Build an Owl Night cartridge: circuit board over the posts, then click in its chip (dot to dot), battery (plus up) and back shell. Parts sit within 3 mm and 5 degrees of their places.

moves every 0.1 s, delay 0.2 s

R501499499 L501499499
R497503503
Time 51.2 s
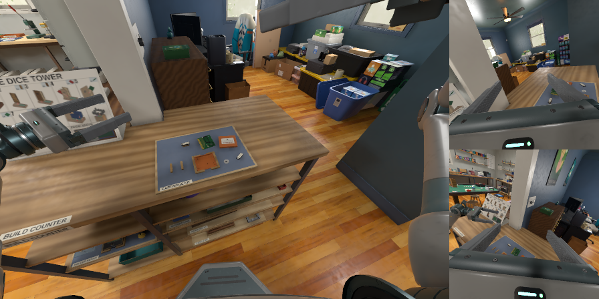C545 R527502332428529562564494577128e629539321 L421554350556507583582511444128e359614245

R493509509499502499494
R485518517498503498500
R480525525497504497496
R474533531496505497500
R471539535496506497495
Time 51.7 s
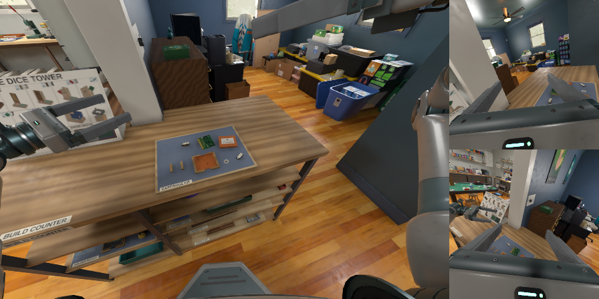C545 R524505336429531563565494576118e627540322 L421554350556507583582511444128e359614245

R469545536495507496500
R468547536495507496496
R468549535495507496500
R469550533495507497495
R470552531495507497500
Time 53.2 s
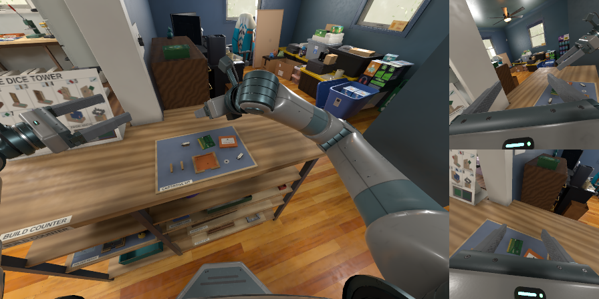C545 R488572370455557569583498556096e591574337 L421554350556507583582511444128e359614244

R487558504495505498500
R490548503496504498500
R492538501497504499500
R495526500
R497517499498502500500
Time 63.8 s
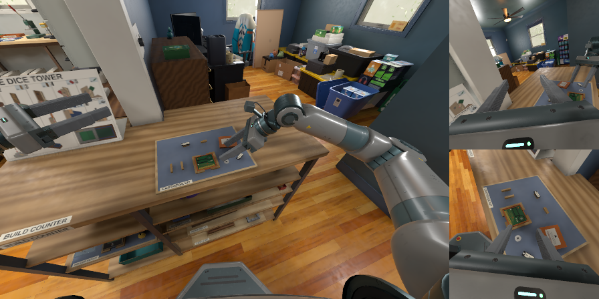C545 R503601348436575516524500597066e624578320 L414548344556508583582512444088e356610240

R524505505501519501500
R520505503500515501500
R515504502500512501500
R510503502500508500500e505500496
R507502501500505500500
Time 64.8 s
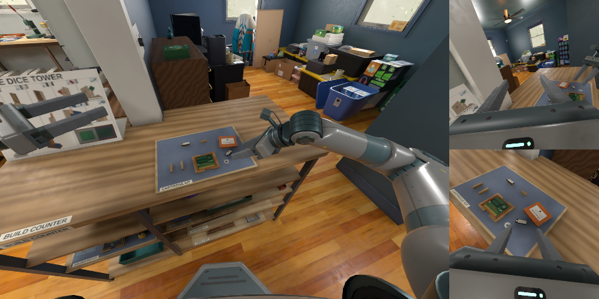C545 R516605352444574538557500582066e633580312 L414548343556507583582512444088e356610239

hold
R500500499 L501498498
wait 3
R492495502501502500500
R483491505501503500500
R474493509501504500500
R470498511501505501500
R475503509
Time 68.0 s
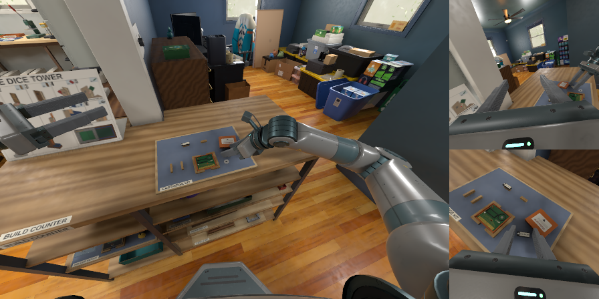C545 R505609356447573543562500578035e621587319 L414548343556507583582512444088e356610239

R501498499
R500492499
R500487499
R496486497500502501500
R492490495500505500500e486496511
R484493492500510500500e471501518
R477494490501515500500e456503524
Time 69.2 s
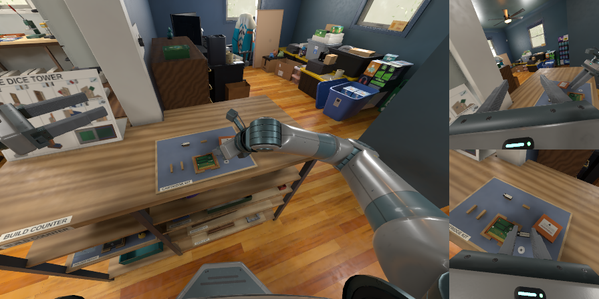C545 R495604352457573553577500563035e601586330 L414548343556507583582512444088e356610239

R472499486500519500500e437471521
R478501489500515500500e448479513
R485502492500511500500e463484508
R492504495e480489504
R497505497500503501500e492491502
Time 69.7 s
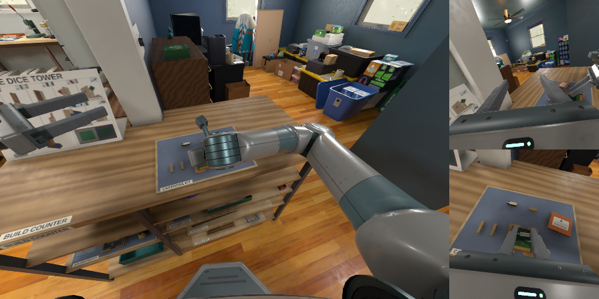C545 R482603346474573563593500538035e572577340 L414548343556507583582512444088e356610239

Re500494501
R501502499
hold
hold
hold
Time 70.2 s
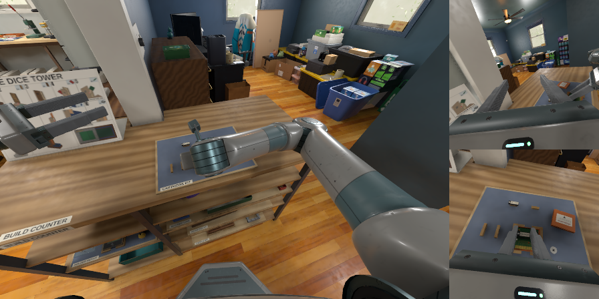C545 R480605345478573565595500532035e568574341 L414548343556507583582512444088e356610239

R501500499e500495501
R501501499e501491502
R501502499500500499500e503487504
R501502499e501487503
R501502499e502487503
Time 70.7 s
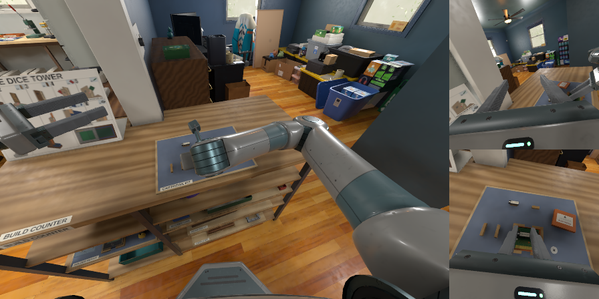C545 R480606345478573565595500532035e568573341 L414548343556507583582512444088e356610239

R501503499e503487503
R501503499e503486503
R501505499e502488502
R501506499e503490502
R501507499e503491502
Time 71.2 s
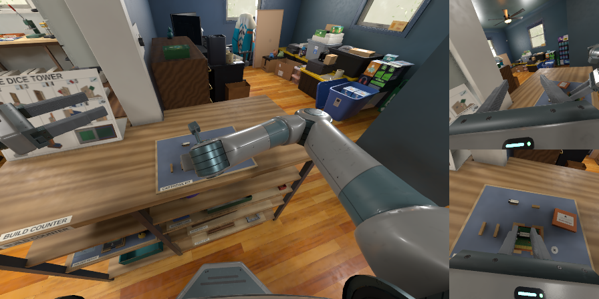C545 R480607346478573565595499532035e568567342 L414548343556507583582512444088e356610240

R501509499e503491502
R501510499e500492501
R501511499e501496501
hold
hold
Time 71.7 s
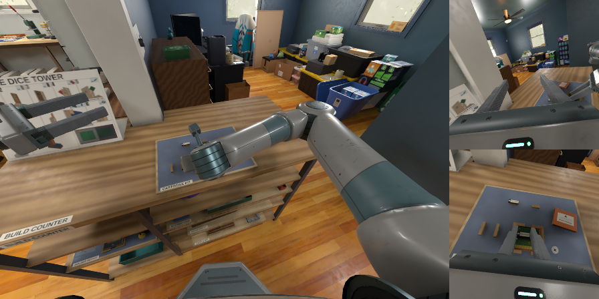C545 R480608346478572566595500532035e568562344 L414548343556507583582512444088e356610240

hold
hold
R501505499e502497501
R501501499e500490501
R501500499e501484502
R501499499499500500510e500485501
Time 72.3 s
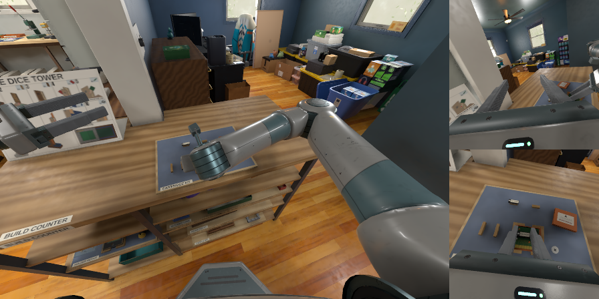C545 R480607346478572566595500532035e568560344 L414548343556507583582512444088e356610240

R501499499500500500508e500489501
R501499499e501493501
Re500498500
R501498499
R501492499
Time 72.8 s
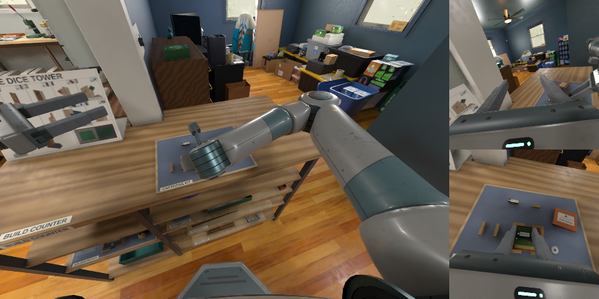C545 R480607345478573565595500532043e568554344 L414548343556507583582512444088e356610239

R501487499500499500500
R503486499500496500500
R506490499500493500500
R510493499500488500500
R513495499500485500503
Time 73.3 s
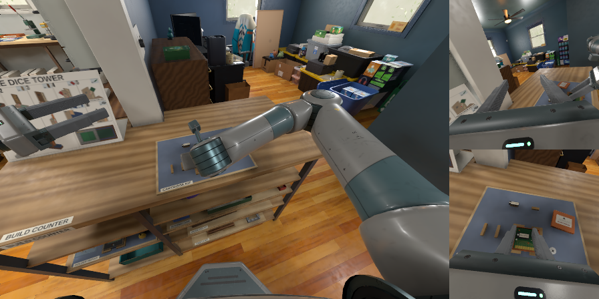C545 R480605345477573564594499535043e569553344 L414549343556507583582512444088e357611239

R516495499499481500500
R518496498499479500500
R518496498500477500500e563494485
R519497498500477500500e562493480
R519498498500477500500e559495478
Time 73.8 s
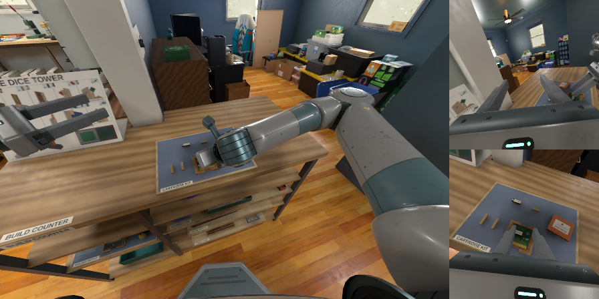C545 R486603345462574556583499556046e586551341 L414549343556507583582512444088e357611239

R519499498499477500503e558495476
R519500498500477500500e554495475 Le501500500
R519501498500477500500e551494474
R519503498500477500500e545491474
R518503498499477500500 Le499500500
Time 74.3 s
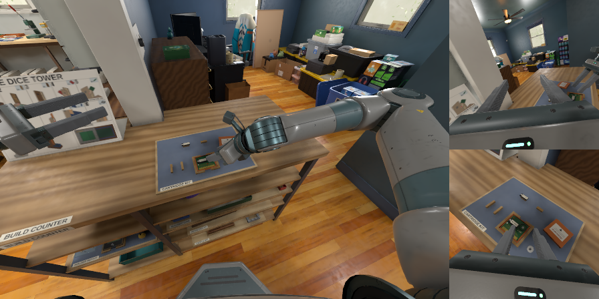C545 R493602345446574541560499580049e610548333 L414548343556507583582512444088e356610239

R517503498500479501500
R516502498500481501500
R514504498500485500500
R510503499500488500500
R506502499500492500500
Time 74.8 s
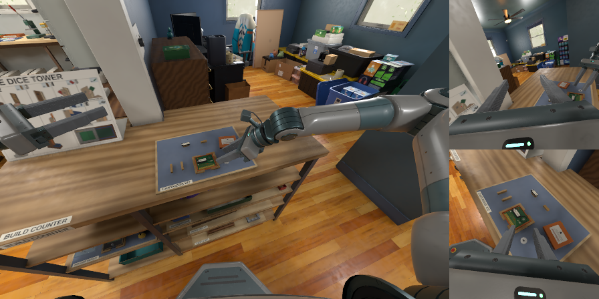C545 R500604344436574523533500594049e626544324 L414548343556507583582512444088e356610239

R504502499500495500500
hold
hold
hold
hold
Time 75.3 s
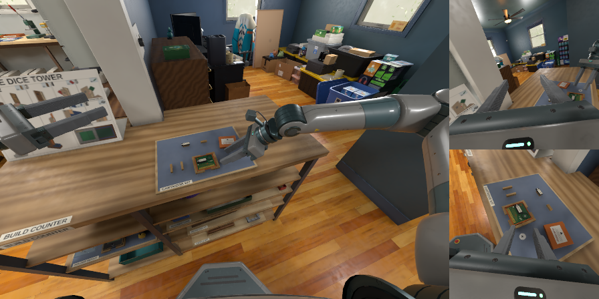C545 R502605345434574516524500597049e629542321 L414548343556507583582512444088e356610239

R501503498500500500485
R501506498500500500482
R501510498
R501511499
R501510499
R501507499
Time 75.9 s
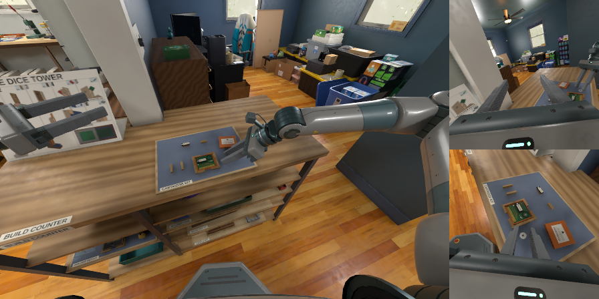C545 R502607344434574516524500597031e629544321 L414548343556507583582512444088e356610239

hold
hold
hold
hold
R501499499500500500479
hold
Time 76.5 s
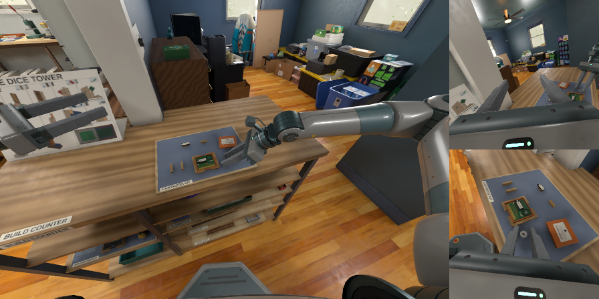C545 R502610344434574516524500597031e629546321 L414548343556507583582512444088e356610239

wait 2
R500496499
R500489499
R499486499500498500500
R496487500500496500500
R492491501500492500500
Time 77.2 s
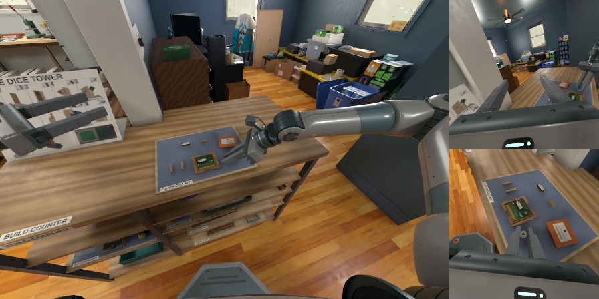C545 R502609344434574516524500597019e629545321 L414548343556507583582512444088e356610239

R487493502500489500500
R483494503500485500500e484493512
R479495503500482500500
R478496503501480500500
R477496503501479501500
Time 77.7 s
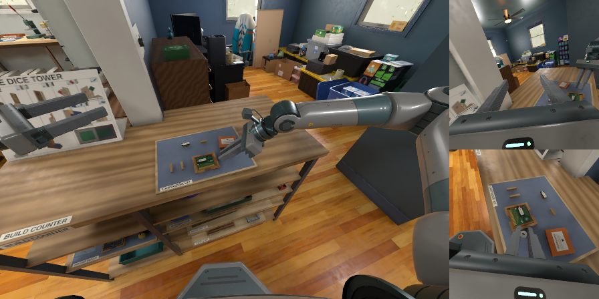C545 R498605345433574508512500599019e626542323 L414548343556507583582512444088e356610239

R478498503500480501500
R479499502500482501500
R483500502500485501500
R487501501501488500500
R492502501501492500500
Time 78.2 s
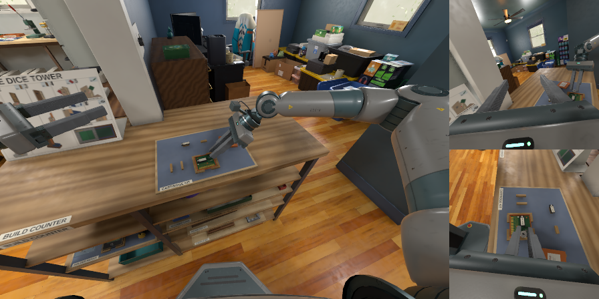C545 R489603347433574489484500599019e615545330 L414547343556507583582512444088e356609239

R496505500
R499505499
hold
hold
hold
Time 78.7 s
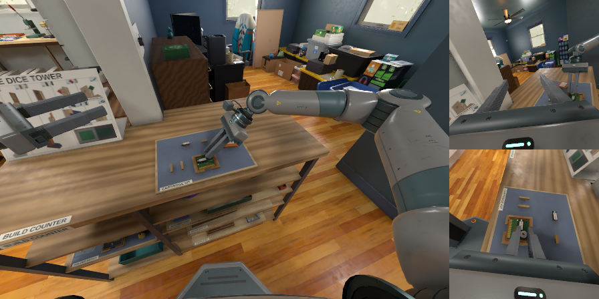C545 R485605347435574482472500596019e610548333 L414547343556507583582512444088e356609239

R501501499
R501503500499500500500
R501504500
R501504499
R501502499
R501501499500500500510
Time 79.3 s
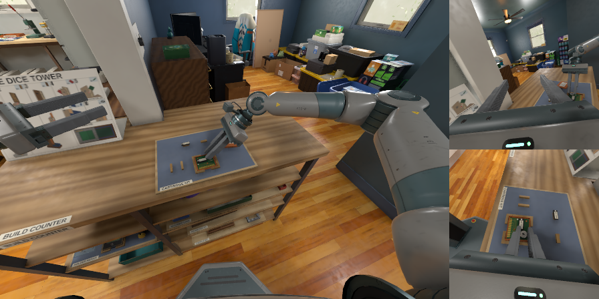C545 R485606347435574481472500596019e610549333 L414547343556507583582512444088e356609239

R501500499500500500507
hold
hold
R501499499
R501497499
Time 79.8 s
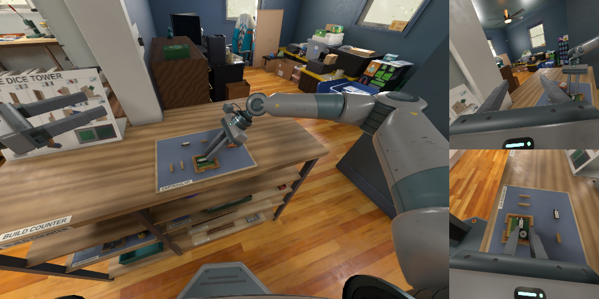C545 R485607347435574481472501596026e610550333 L414547343556507583582512444088e356609239

R501496499
hold
R501497499
hold
R500499499500500500475
hold
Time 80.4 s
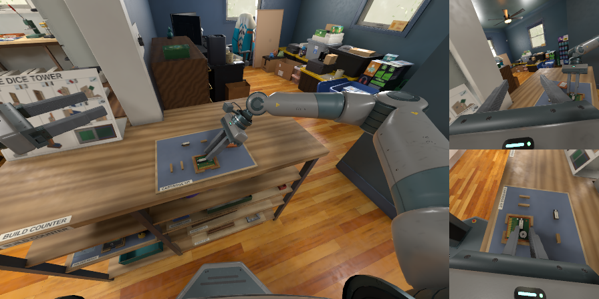C545 R485607347435574481472501596026e610550333 L414547343556507583582512444088e356609239

R501499499
hold
R501499499
R501501499
R501503499
R501505499e498501501
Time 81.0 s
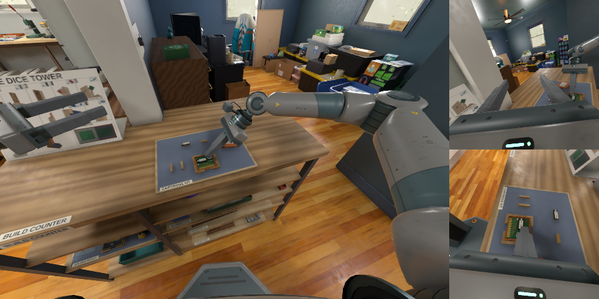C545 R485606347435574481472501596000e609549333 L414547343556507583582512444088e356609239

R501506499
R501507499
R501508499
R501510499
R501511499
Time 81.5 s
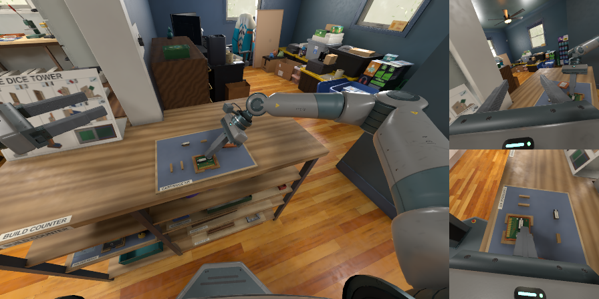C545 R485607347435573481473500596000e609549334 L414547343556507583582512444088e356609239

hold
hold
R501504499
R501498499
R501491499
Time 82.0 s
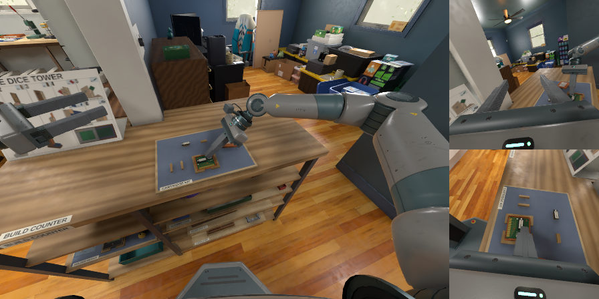C545 R485607348434573481473500596000e610550334 L414547343556507583582512444088e355610240

R502485500501500499526
R507483507501501498500
R514486515502503496540
R524491528502506494540
R530495537502507492540
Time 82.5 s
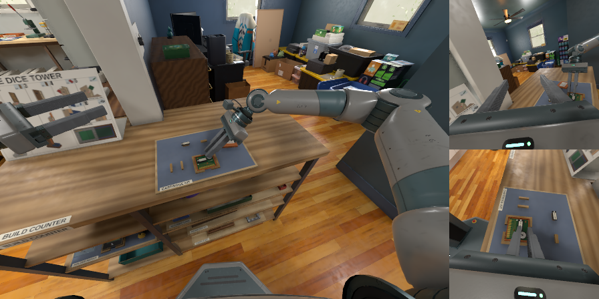C545 R485604348435574481473500596027e610547333 L414547343556507583582512444088e356609239

R534499542502508491531e504483497
R534503542502508491500e500485499
R530506536502507492500e499490500
R524507528501506493500
R516506519501504495500
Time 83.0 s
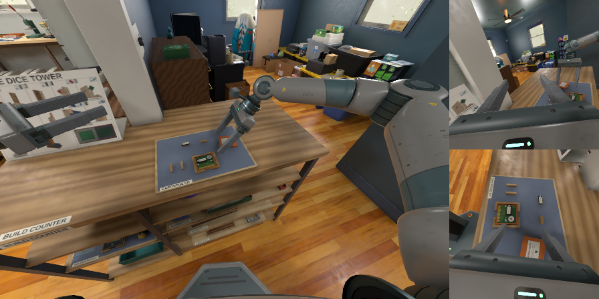C545 R496602363442581489482500598098e612541332 L414547343556507583582512444088e356609239

R511505511
hold
R503501502
hold
hold
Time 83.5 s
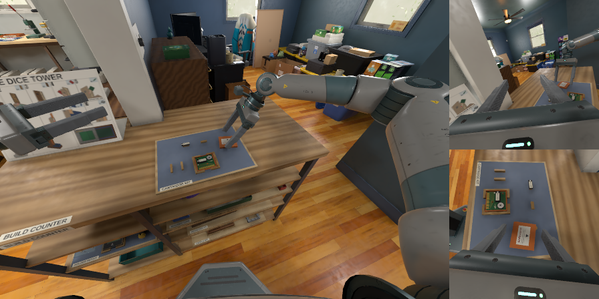C545 R503605371447585493487500599098e612541332 L414548343556507583582512444088e356610239

hold
R500502498500501500486
R500504498500501499483
R501508498
R501509499
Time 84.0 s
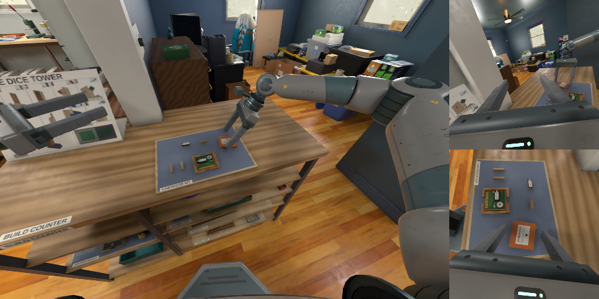C545 R503606371447585493488500599082e612541332 L414548343556507583582512444088e356610239

R501509499
R501507499
hold
R501501499
hold
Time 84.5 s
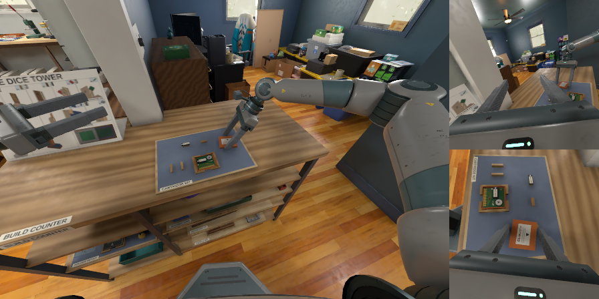C545 R503610371448585493488501599081e611542332 L414548343556507583582512444088e356610239

hold
R501499499501500501478
hold
hold
R501499499500500500500
R501495499
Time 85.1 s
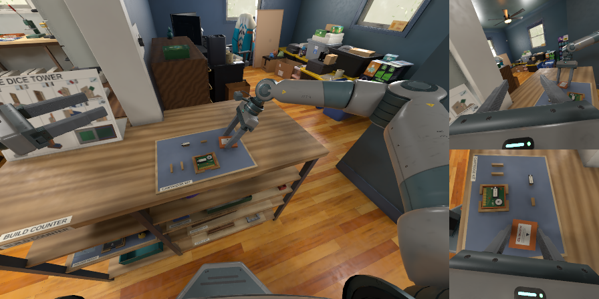C545 R503610371447585494488500599069e612543332 L414548343556507583582512444088e356610239

R501486499
R500482499500501500500
R499485498500504500500
R498493497500509500500
R497497496500514500500
R496497494500518501500
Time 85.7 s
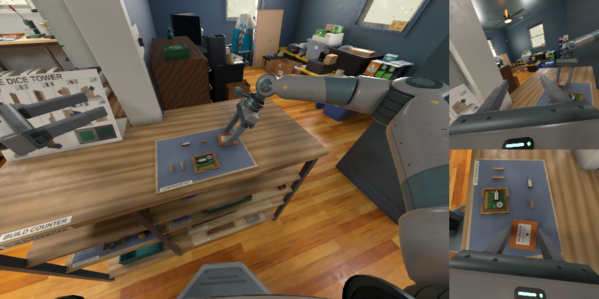C545 R503606371448585494490500599069e612540332 L414548343556507583582512444088e356610239

R495497493500521501500
R495497492500523500500e502479496
R495497492500524500500e496476498
R495497492500525500500
R494497492500525500500
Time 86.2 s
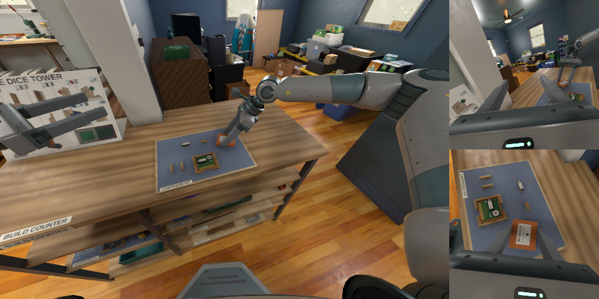C545 R501605369448585508515500599069e614535330 L414548343556507583582512444088e356610239

R495497493500525500500
R495497493500525500500
R495498492500525501500
R495498492500525501500
R496498492500525501500
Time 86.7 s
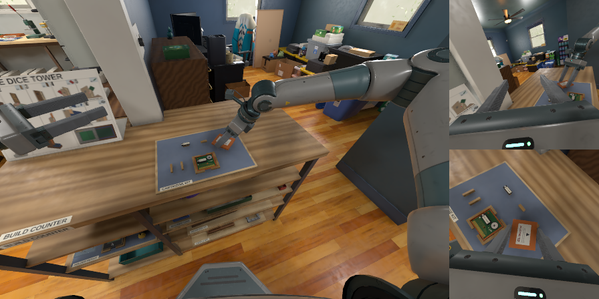C545 R499604367454585526549500587069e610526330 L414548343556507583582512444088e356610239

R496498492500525500500e473495510
R496498492500526500500e472492510
R495498492500525500500
R496498492500525500500
R496498492500525500500
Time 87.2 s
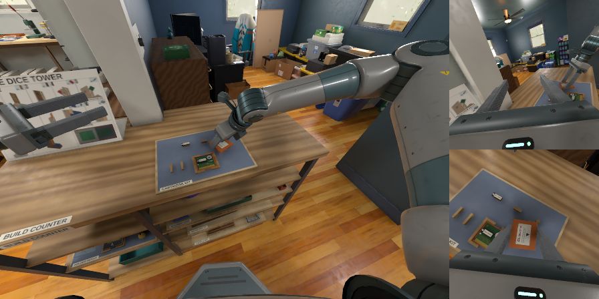C545 R497603364466585541576500564069e601524334 L414548343556507583582512444088e356610239

R497499492500525500500
R497499491500525500500e461496509
R497499491500525500500e461496508
R496498491500525500500e460496507
R496499491500525500500e459497506
